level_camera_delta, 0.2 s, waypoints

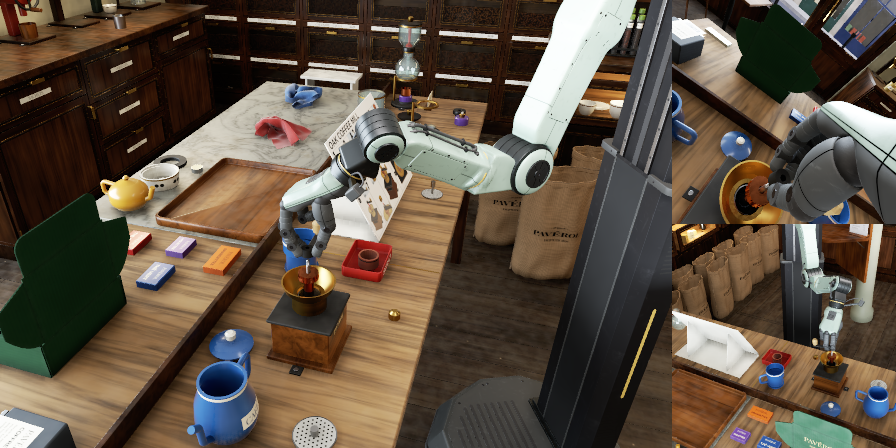R -53 577 873, -1 100 0, -95 -1 33, 14, tips 20 39 148, 31 71 150, 8 72 150, -13 52 67. Base. Camera 817, 0 52 86, 100 0 0

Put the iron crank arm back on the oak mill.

R500505499500500500486t502522493i498490497m499489495r500500500 B500500500
